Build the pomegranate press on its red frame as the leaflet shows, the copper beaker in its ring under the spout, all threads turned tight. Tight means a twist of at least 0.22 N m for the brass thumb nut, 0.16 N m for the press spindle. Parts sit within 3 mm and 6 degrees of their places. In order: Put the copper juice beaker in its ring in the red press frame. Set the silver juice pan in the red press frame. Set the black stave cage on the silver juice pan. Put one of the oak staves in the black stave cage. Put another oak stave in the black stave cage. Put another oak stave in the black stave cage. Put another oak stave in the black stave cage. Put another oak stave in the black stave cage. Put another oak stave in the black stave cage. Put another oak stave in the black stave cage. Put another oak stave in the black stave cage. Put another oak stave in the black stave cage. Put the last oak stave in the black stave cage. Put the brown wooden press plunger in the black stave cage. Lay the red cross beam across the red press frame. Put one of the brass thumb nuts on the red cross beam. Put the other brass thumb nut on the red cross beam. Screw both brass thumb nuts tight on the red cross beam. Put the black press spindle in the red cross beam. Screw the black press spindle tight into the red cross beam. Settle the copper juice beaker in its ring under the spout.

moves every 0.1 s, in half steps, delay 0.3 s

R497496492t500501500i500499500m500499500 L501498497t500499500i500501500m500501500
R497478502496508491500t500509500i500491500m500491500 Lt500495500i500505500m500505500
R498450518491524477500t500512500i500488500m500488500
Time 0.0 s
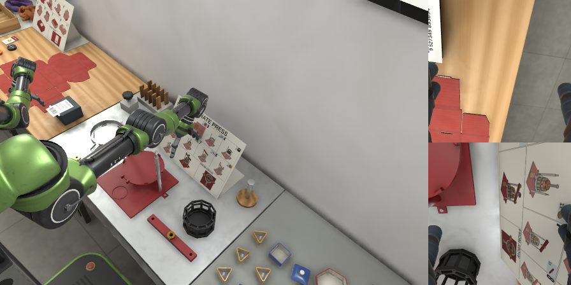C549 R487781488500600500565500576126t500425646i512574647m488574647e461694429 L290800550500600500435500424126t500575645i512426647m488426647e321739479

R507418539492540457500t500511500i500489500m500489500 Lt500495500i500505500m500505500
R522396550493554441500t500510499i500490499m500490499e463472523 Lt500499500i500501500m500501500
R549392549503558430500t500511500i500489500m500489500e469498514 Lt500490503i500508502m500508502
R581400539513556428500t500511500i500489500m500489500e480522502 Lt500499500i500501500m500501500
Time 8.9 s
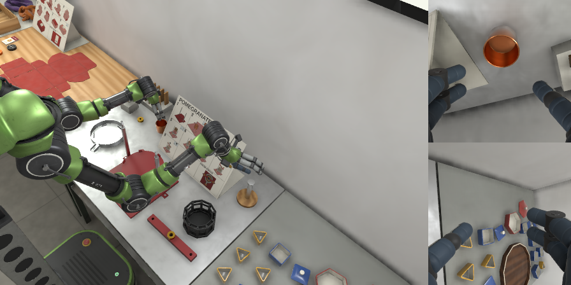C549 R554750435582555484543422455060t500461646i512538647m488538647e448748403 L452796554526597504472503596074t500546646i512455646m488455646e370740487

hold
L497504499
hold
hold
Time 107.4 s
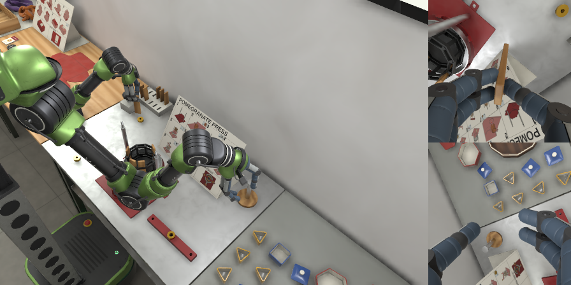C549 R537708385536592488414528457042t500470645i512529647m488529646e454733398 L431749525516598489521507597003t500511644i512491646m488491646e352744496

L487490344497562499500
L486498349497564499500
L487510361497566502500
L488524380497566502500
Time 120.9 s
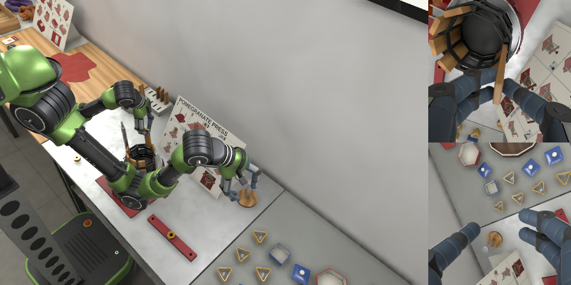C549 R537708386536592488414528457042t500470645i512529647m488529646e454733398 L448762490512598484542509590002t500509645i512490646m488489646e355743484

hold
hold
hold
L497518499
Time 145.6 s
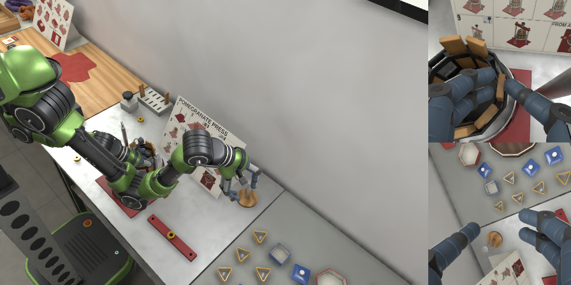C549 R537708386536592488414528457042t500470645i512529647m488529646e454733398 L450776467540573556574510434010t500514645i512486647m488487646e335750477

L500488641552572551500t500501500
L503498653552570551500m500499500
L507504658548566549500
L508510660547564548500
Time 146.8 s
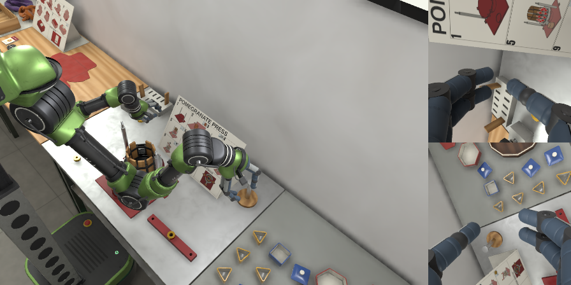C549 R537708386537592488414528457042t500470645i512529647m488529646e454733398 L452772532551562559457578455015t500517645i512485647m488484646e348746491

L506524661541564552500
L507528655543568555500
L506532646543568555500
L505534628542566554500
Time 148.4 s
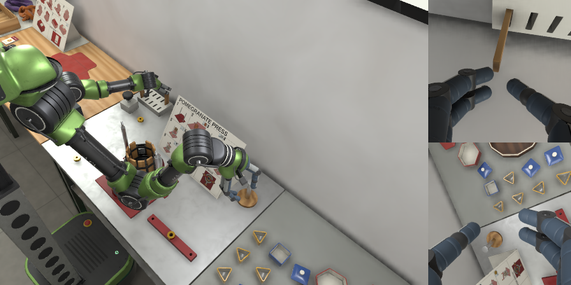C549 R537708386536592488414528457042t500470645i512529647m488529646e454733397 L455792596549574546427507568015t500517645i512485647m488484646e367730515

L501502497
L505506494497498499500
L505508494
L504510495
L501516497
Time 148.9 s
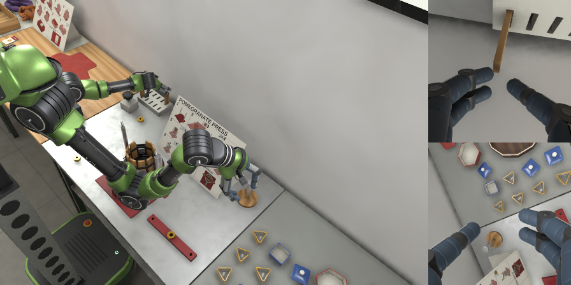C549 R537708386536592488414528457042t500470645i512529647m488529646e454733397 L455793595549574546427507567015t500517645i512485647m488484646e367730515

L499524498
L496530498
L494532499
L496526501
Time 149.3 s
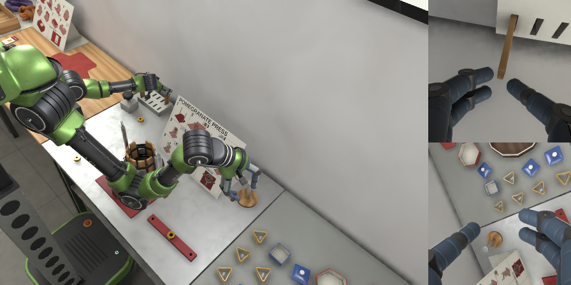C549 R537708386536592488414528457042t500470645i512529647m488529646e454733397 L456795595549574546426507567015t500517645i512485647m488484646e369728516

L496520501t500496500i500505500m500504500
Lt500495500i500506500
Lm500504500
Lt500495500i500506499m500505500
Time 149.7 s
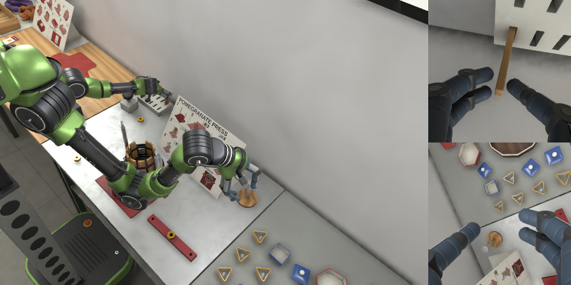C549 R537708386537592488414528457042t500470645i512529647m488529646e454733397 L456800595549574546426507567015t500517645i512485647m488484646e372726517

L496498498t500500501i500506499
Lt500499500i500502500m500501500
Lt500493497i500505498m500504498
Lt500486493i500508496m500508496
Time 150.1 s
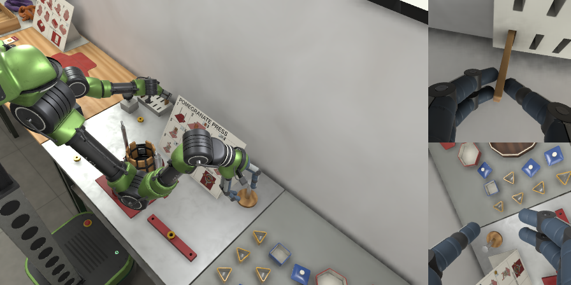C549 R537708386536592488414528457042t500470645i512529647m488529646e454733397 L456802595549574546426507567006t500512646i512491647m488488647e372725518

L497494499t500483491i500512494m500511495
L497470499t500485492
L497436499t500485493i500512494m500512495
L497396499
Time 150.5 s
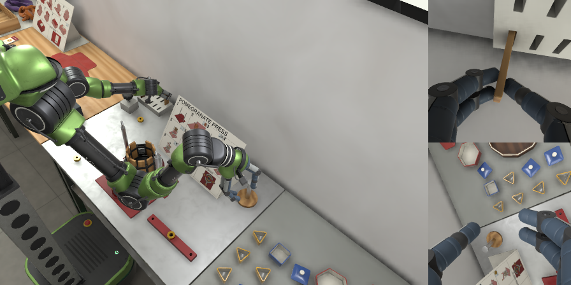C549 R537708386536592488414528457042t500470645i512529647m488529646e454733397 L456802595549574546426507567003t500511645i512492647m488489646e372725518

L494368499503502501500
L495356496512508496500
L495364493527520493500
L494406480549538486500
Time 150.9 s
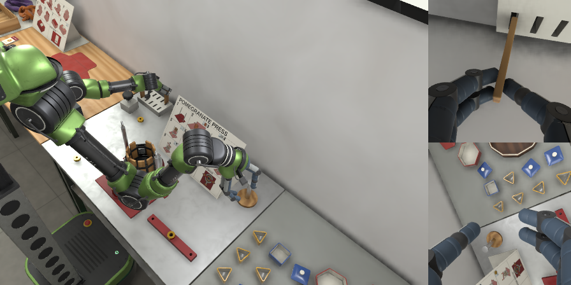C549 R537708386536592488414528457042t500470645i512529647m488529646e454733397 L456791595549574546426507567003t500510644i512492646m488489646e369728516

L492446467568556482500
L485486447577574478500
L481502433577586478500
L475512418564598483500
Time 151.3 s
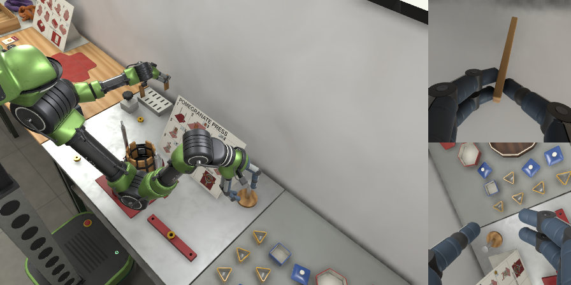C549 R537708386536592488414528457042t500470645i512529647m488529646e454733397 L456770593558564550436498576003t500510644i512492646m488489646e361736511

L474514409549604490500
L473510412532596497500
L476508419520582501500
L478502430514570503500
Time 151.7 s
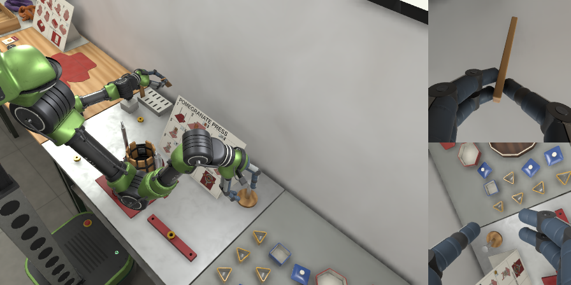C549 R537708385537592488414528457042t500470645i512529647m488529646e454733398 L454769583585537537475467591003t500510644i512492646m488490646e341747500

L480494429512566504500
L482482403513576513500
L485470369515586521500
L492460343513588530500
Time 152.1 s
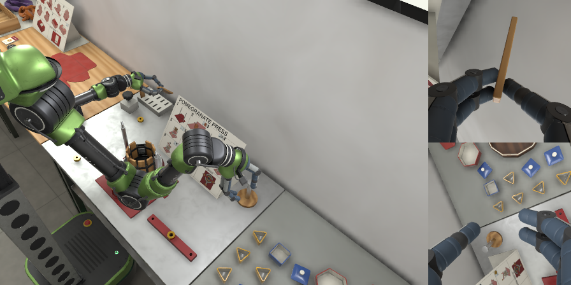C549 R537708386536592488414528457042t500470645i512529647m488529646e454733398 L451770569594535499518455588003t500510644i512492646m488490646e331750498

L498454331511580536500
L506450328506570537500
L512446327504564538500
L516446326503558537500
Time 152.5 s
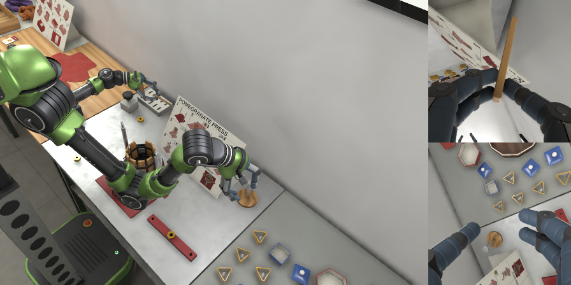C549 R537708386537592488414528457042t500470645i512529647m488529646e454733398 L450765547580547462559453566003t500510644i512492646m488490646e330750499

L520446324504556538500
L521448326503554539500
L520452328504554541500
L520462338505554543500
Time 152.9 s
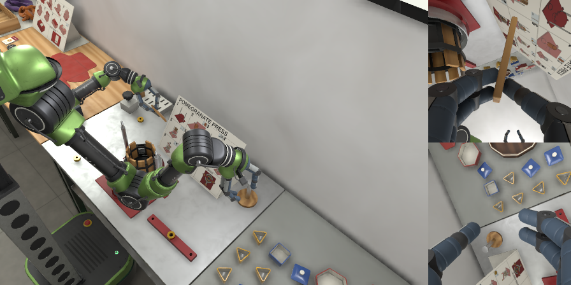C549 R537708386536592488414528457042t500470645i512529647m488529646e454733398 L452757518550563440587467538003t500510644i512492646m488490646e336749499

L519476351505552543500
L516500382506546540500
L510524416504538534500
L503546452503526522500
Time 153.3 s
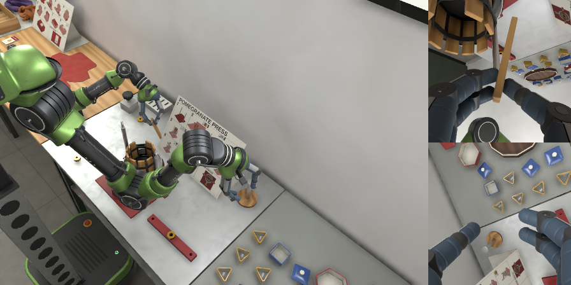C549 R537708386537592488414528457042t500470645i512529647m488529646e454733398 L455751491514572432599489509003t500510644i512492646m488490646e351744499

L497556478
L495544493
hold
hold
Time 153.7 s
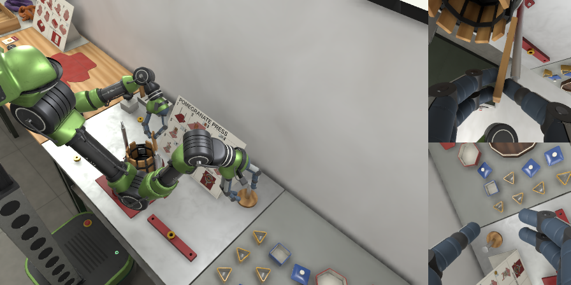C549 R537708385536592488414528457042t500470645i512529647m488529646e454733398 L456755477486574434599508488003t500510644i512492646m488490646e365737497

hold
hold
hold
L497506499502504506500
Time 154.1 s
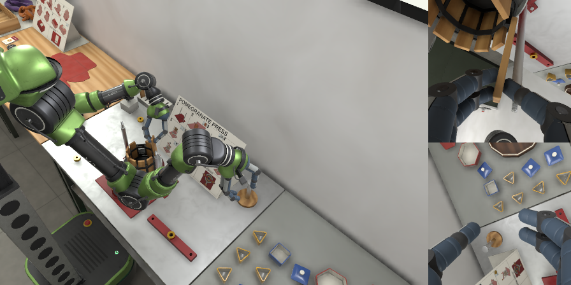C549 R537708386537592488414528457042t500470645i512529647m488529646e454733398 L456760477485574434599508487003t500510644i512492646m488490646e365737496

L496512498506506513500
L496516498506508513500
L498518497
L497520499
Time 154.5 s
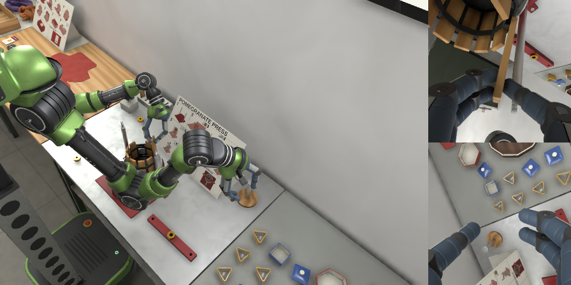C549 R537708386536592488414528457042t500470645i512529647m488529646e454733398 L456760476483574435598510486003t500510644i512492646m488490646e365737496

L497522499
L496520501500500500500
L496516501
L496514501t500487494m500513494
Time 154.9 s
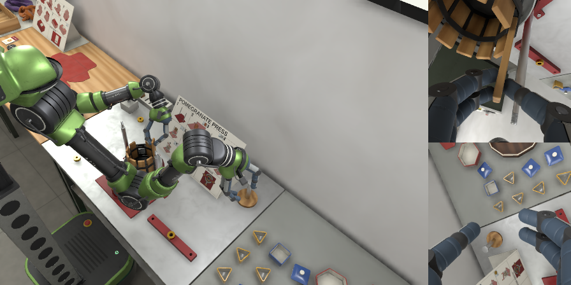C549 R537708386536592488414528457042t500470645i512529647m488529646e454733398 L456764476478574437597515483003t500510644i512492646m488490646e368735496

hold
hold
hold
hold
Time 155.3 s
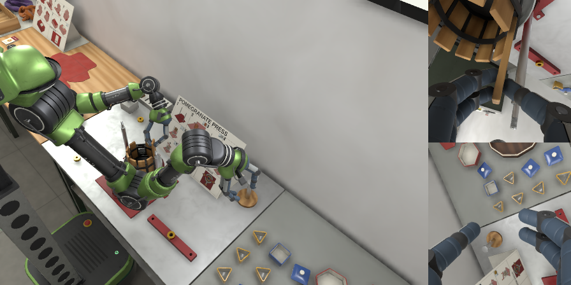C549 R537708385537592488414528457042t500470645i512529647m488529646e454733398 L456765476478574437597515483002t500510644i512491646m488489646e368735496

hold
L493496500
L494484499
L494474499
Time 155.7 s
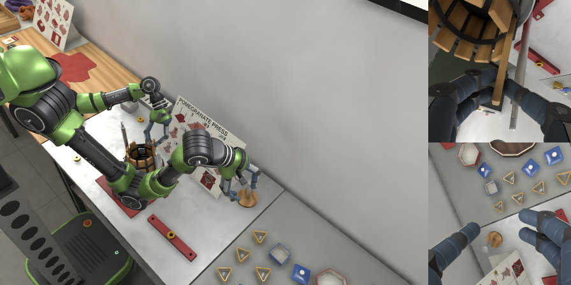C549 R537708385536592488414528457042t500470645i512529647m488529646e454733398 L456765476478574437597515483002t500510644i512491646m488489646e368735496

L497468499
L497474499
hold
hold
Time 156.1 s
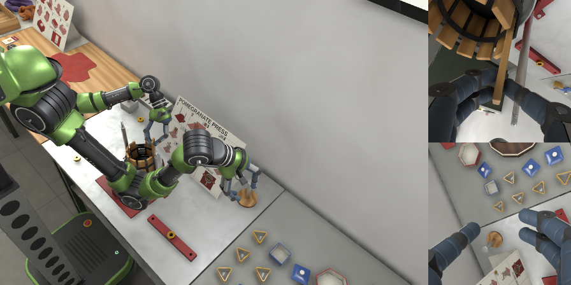C549 R537708386536592488414528457042t500470645i512529647m488529646e454733398 L456763476478574437597515483002t500510644i512491646m488490646e368735496

hold
hold
L496504498499502498500
L494510495497502495500
L492516496
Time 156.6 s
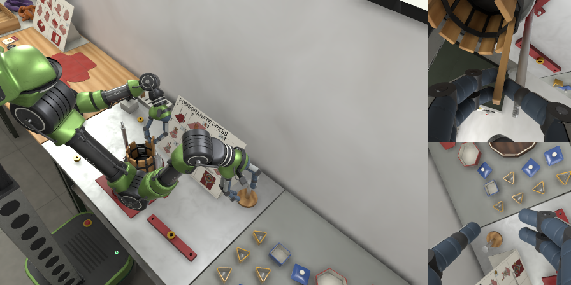C549 R537708386537592488414528457042t500470645i512529647m488529646e454733398 L456761476478574437597515483002t500510644i512491646m488490646e368735496

L492518496496502498500
L494520499
L497522499
L497520499
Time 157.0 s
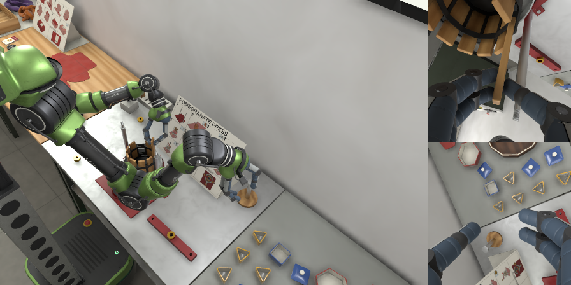C549 R537708386536592488414528457042t500470645i512529647m488529646e454733398 L456762476478574436598513482002t500510644i512491646m488490646e367735496

L497518499
hold
hold
Lt500488495i500514494
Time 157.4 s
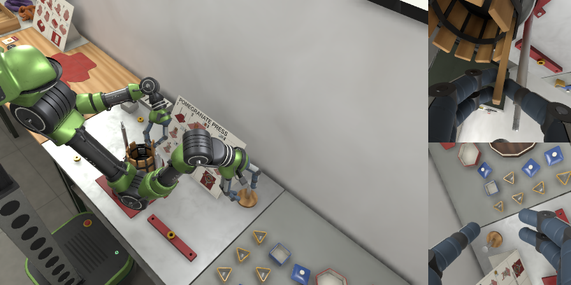C549 R537708386536592488414528457042t500470645i512529647m488529646e454733398 L455766476478573436597513481002t500510644i512491646m488490646e367736496

hold
hold
L497518499
L497538499
L496556501
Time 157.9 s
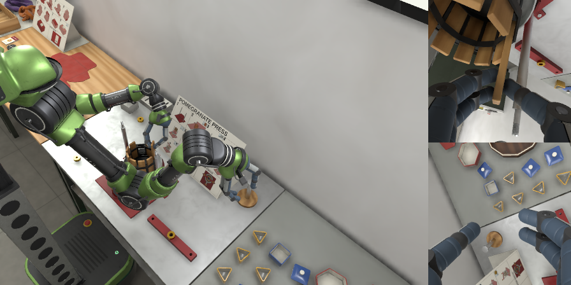C549 R537708386536592488414528457042t500470645i512529647m488529646e454733398 L455767475478573436597513481002t500510644i512491646m488490646e367736496

L496560501
L496558501
L497552499
L497542499
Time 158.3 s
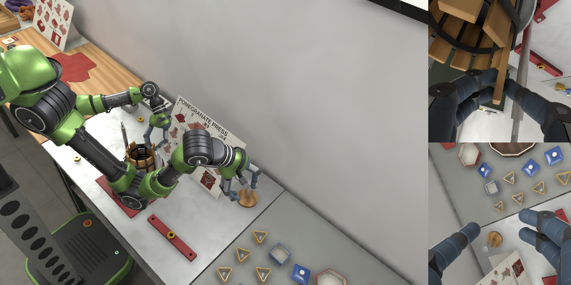C549 R537708386536592488414528457042t500470645i512529647m488529646e454733398 L455772475478573436597513481003t500510644i512491646m488490646e366736496

L497530499t500491497i500510496m500510496
L497518499t500497499i500504499m500503499
L497508499501500497500t500501500i500499500m500499500
Lt500502500i500498500m500498500
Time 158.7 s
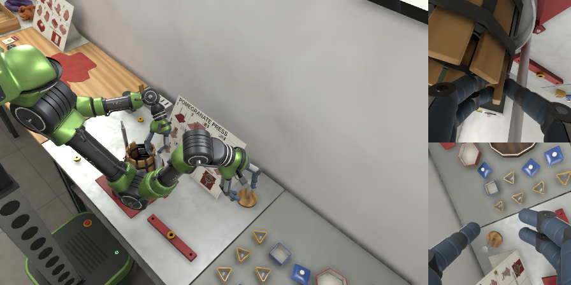C549 R537708386536592488414528457042t500470645i512529647m488529646e454733398 L455781476478573435597513481003t500510644i512491646m488490646e366736496

L496498501t500503500i500497500m500497500
L496474501500500500500
L496448505503502501500i500498500
L492422530508508494500i500497500
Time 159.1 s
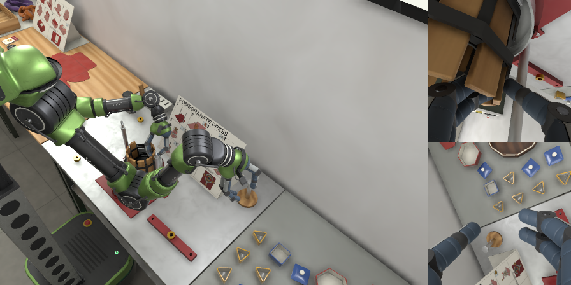C549 R537708386537592488414528457042t500470645i512529647m488529646e454733398 L455783476478573436597513481006t500512645i512490647m488488646e366736496

L484416562518516490500t500502500i500497500m500499500
L474430603523522484500i500497500m500499500
L466454635527524484500
L460478654526524485500m500499500
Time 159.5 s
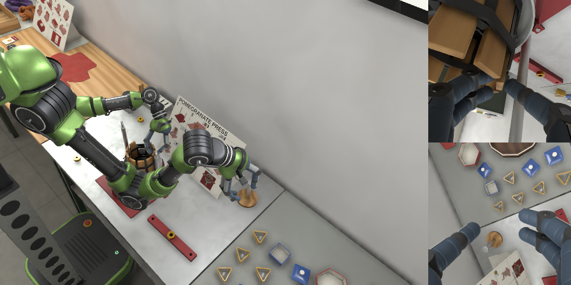C549 R537708386536592488414528457042t500470645i512529647m488529646e454733398 L455777477478574437597512480010t500514645i512488647m488486646e366736496

L459492659524522486500
L459500662524520486500
L459506662525518487500
L457508660525518487500
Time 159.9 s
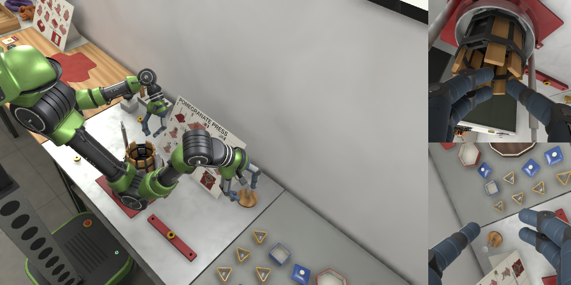C549 R537708386537592488414528457042t500470645i512529647m488529646e454733398 L451768497478584451595507470014t500516645i512485647m488485646e365736502

L457510660524518489500
L457512660523518487500
L457514660523516487500
L456516659523516487500
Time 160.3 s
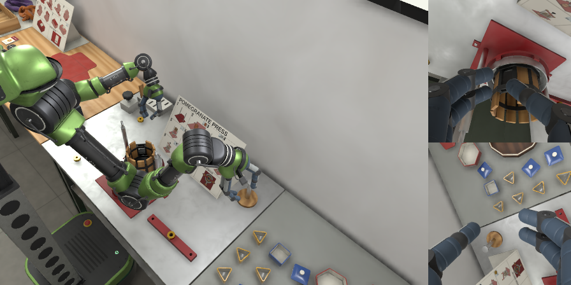C549 R537708386536592488414528457042t500470645i512529647m488529646e454733398 L444769524480592466592505460014t500516645i512485647m488485646e364734510

L456518659524516486500
L455520657524516486500
L455520657526516485500
L454524655526516485500
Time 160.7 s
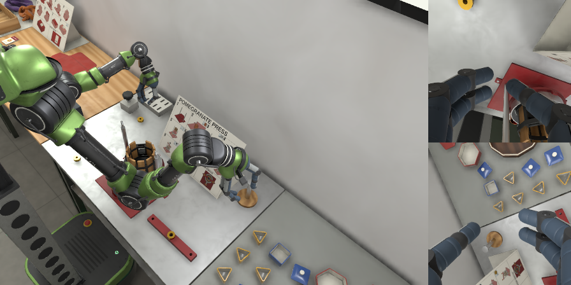C549 R537708386536592488414528457042t500470645i512529647m488529646e454733398 L438772551485597479588504452014t500516645i512485647m488485646e362731520

L453528651526518485500
L455534640526518485500
L461538627526518485500
L468546605526518485500
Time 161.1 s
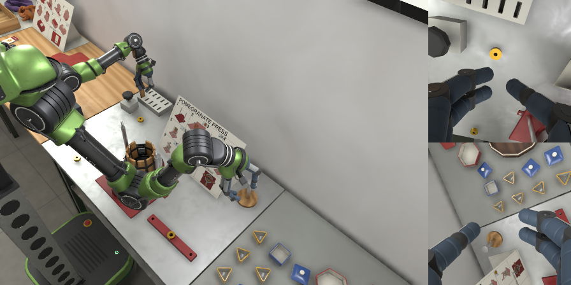C549 R537708386537592488414528457042t500470645i512529647m488529646e454733397 L431776578492599494583504445014t500516645i512485647m488485646e360728530

L472552583524518486500
L480556555519514489500
L485554532514508493500
L494540512
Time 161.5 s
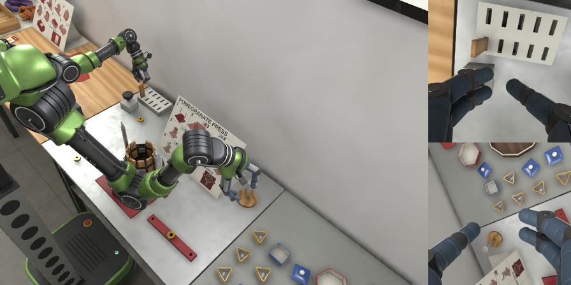C549 R537708386537592488414528457042t500470645i512529647m488529646e454733397 L424782600500600508578505437014t500516645i512485647m488485646e357723538

hold
hold
hold
hold
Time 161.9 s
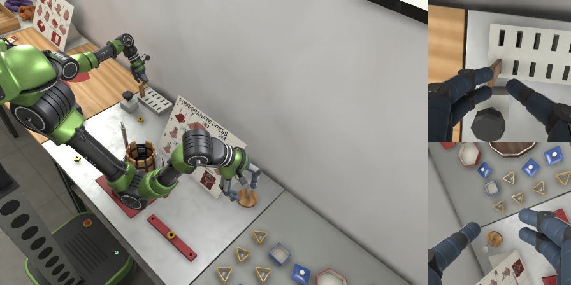C549 R537708386537592488414528457042t500470645i512529647m488529646e454733397 L422791608506598517574507433014t500516645i512485647m488485646e355722540

L486502505
L478506510499502498500
L478510510
L484510509
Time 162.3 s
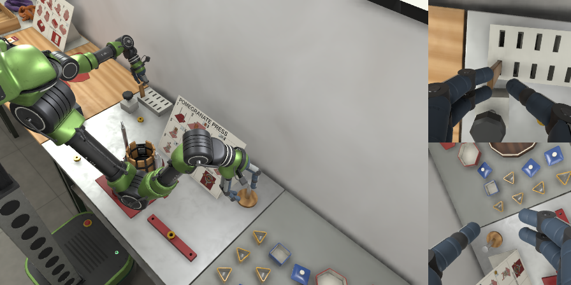C549 R537708386536592488414528457042t500470645i512529647m488529646e454733397 L422792608506598518574507433014t500516645i512485647m488485646e355722540

L492518503
L496524501
L499530496
L503530493
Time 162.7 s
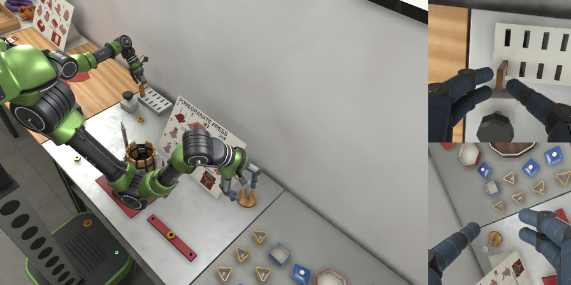C549 R537708386537592488414528457042t500470645i512529647m488529646e454733397 L420794609507598517573507432014t500516645i512485647m488485646e354722541

L504526492
L503520493t500497500i500504500m500504500
Li500505500
Lt500496501i500505500m500504500
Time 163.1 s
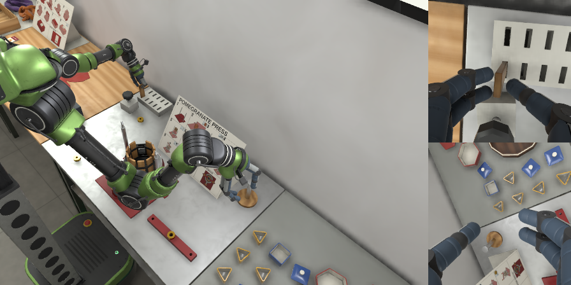C549 R537708386536592488414528457042t500470645i512529647m488529646e454733397 L420799609507598517573507432014t500516645i512485647m488485646e355720543

L497500499t500496501i500505500m500505500
Lt500496500i500505500
Lt500501500i500501500m500505500
Lt500494497i500504498m500503498
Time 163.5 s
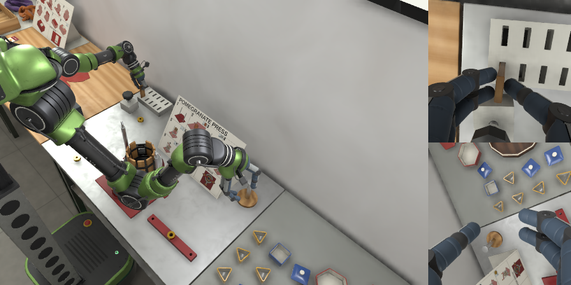C549 R537708386536592488414528457042t500470645i512529647m488529646e454733397 L421801608507598517573507432007t500513645i512489647m488488646e356719543

Lt500488494i500509496m500507496
L497494499t500482491i500512494m500510494
L497470499t500484492m500511495
L496442498t500485493
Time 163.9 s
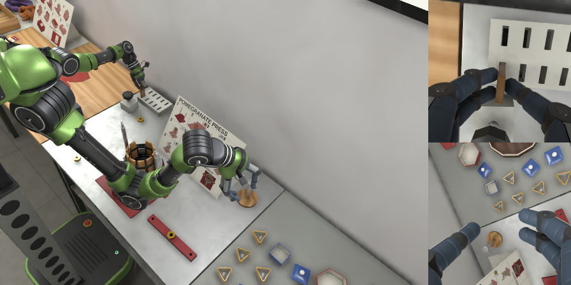C549 R537708386537592488414528457042t500470645i512529647m488529646e454733397 L421801608507598517573507432005t500512645i512491647m488491647e356719543

L496412498
L496394498t500486494i500512495
L496388498
L494396499
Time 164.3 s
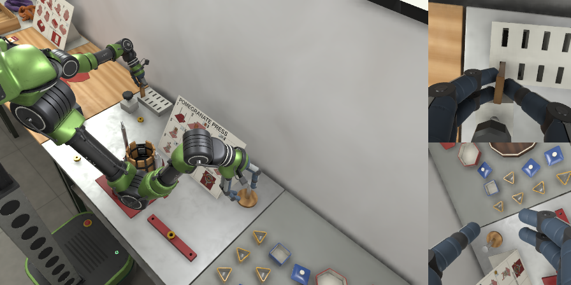C549 R537708386536592488414528457042t500470645i512529647m488529646e454733397 L421796609507598517573507432003t500510644i512491646m488490646e355721542

L496412501
L496430501
L497454499
hold
